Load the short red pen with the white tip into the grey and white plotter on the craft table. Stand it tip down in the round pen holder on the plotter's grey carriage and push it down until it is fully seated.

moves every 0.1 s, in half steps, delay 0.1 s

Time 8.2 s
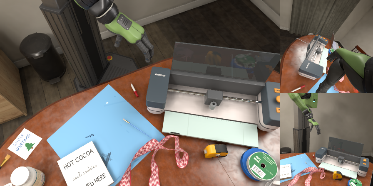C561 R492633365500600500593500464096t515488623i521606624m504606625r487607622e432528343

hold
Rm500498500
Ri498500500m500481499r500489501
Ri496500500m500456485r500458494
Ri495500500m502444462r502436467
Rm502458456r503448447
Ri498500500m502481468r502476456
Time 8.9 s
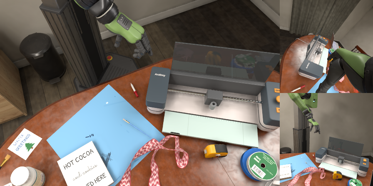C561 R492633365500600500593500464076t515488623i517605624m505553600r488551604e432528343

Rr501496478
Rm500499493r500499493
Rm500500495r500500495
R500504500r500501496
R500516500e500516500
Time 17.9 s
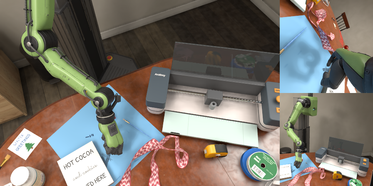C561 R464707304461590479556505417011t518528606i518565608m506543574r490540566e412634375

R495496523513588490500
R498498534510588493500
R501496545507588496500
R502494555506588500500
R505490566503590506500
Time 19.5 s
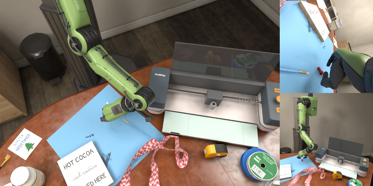C561 R466706341477587544411499454011t517528606i518565608m506543574r490540566e449636379

R495526511506508503500
R496532507
R496528504500502497500
R499520501500502497500t500504500i500496500
R500510500t500505500i500495500
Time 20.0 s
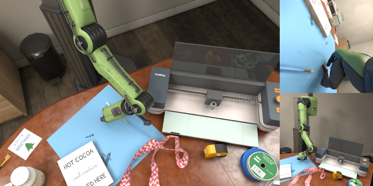C561 R464712343478585548409499459011t517528606i518565608m506543574r490540566e455634379

Ri501495500
Ri501495500
Ri501495500
Rt500501500i500495500
Rt500499500i500499499
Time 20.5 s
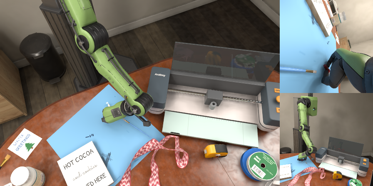C561 R464714343479585548409500459003t518533606i519559608m506543574r490540566e456634378

R501502501t500502499i500496498m500500499r500500499
Rt501504498i501496498m500500497r500500497
R501498501
R500488500t500504498i501495498m500500497r500500497
R501478496499498501500m500500497r500500497
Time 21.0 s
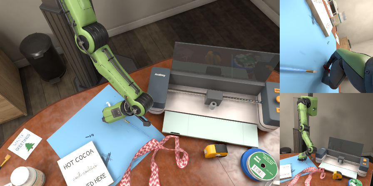C561 R464714343479585548409500459001t518534606i519556607m507543571r490540563e456634379

R510466487496496499500m500500497
R522458477491492492500t500504499m500500497r500500497
R555458464487484479500m500500497r500501498
R587462456484476468500
R604464459484472462500
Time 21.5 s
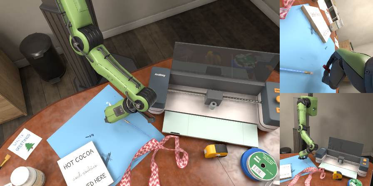C561 R468706339480588542411501454000t518535606i519555607m507543567r490540560e451635378

R610464464484472462500m500501498r500501499
R611462468484472462500t500502499i500498499m500501499
R611460471484472462500m500501501r500501500
R611460477484472462500m500500502r500500501
R614460482482472461500m500500502r500500502
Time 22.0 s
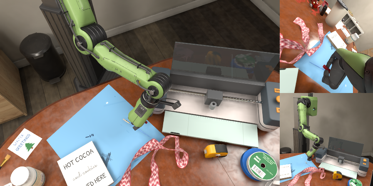C561 R501695327506597525433522429000t517534606i519556607m507544565r490542558e455634378

R614462494482470461500
R615464502482470461500
R612466508481470459500t501503499i501496499
R613464515481470459500m500500499r500500499
R611460521481472459500t501504498r500500498
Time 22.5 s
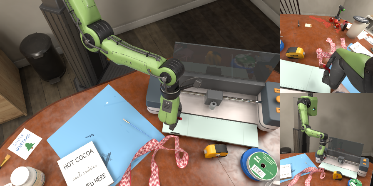C561 R533684325536592515466528410000t517534606i519556607m507544567r490542560e461634381

R608454526479472458500m500500498
R602448532479474458500i500496498
R595446536479476458500r500501499
R584446540479476458500
R570450543481480459500
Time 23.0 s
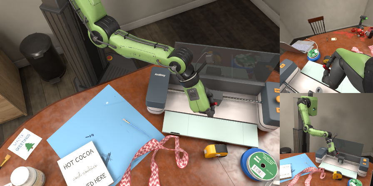C561 R560672331562577512496518402000t518534606i519555608m507544565r490542558e466635387

R546466539485484469500
R525482529488490478500
R510494518496494487500
R503500506499498496500t500503499i501497499m500500501r500499501
R501500501m500500502r500499502
